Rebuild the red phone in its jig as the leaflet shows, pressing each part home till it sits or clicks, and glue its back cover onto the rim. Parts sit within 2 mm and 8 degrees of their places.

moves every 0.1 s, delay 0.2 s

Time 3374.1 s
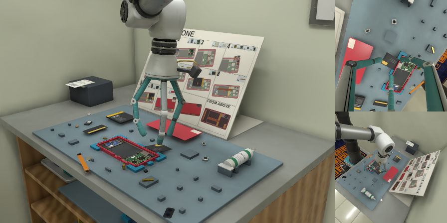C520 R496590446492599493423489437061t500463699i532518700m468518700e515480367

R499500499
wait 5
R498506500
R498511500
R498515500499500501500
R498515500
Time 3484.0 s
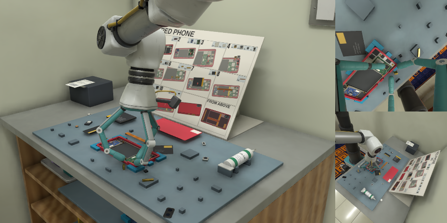C520 R482603424487597480449476417034t500476668i520512668m480512668e513491359

R504494508e501495511
R507496513
R509499516
R510499517
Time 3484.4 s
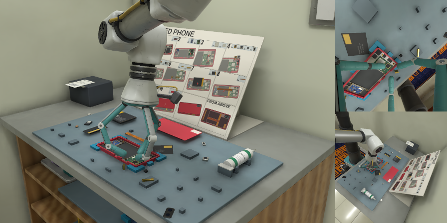C520 R483600426488597480449476417034t500476668i520512668m480512668e513490360

R508499514
R506499511
hold
hold
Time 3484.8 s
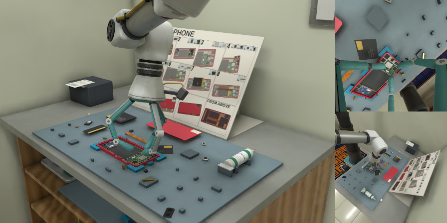C520 R486600431487597479449476417034t500476668i520512668m480512668e513489364

hold
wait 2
R499501499502500499500t500506500i495497500m505497500
R498502498504500497500t500512500i490494500m510494500
R498503497509500494500t500512500i490494500m510494500
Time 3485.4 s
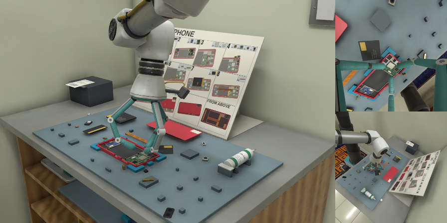C520 R487600433487597480449476417034t500477668i520512668m480512668e513489365

R497503496512499492500t500502499i498499499m502498499
R497503497514499491500t500504497i495497497m505497497
R497503497512500492500t500501500i499500500m501500500
R497506498509500495500t500504499i496498499m504498499
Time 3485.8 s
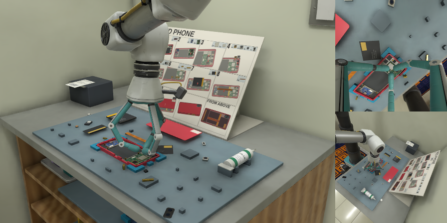C520 R487601433494599489448488415013t500487667i511507667m489506667e513490360

R497507499506500497500t500503499i497498499m503498499
R498506499t500501501i499499501m501499501
Rt500500501i499499500m501500500
R499503500t500499502i501501502m499501502
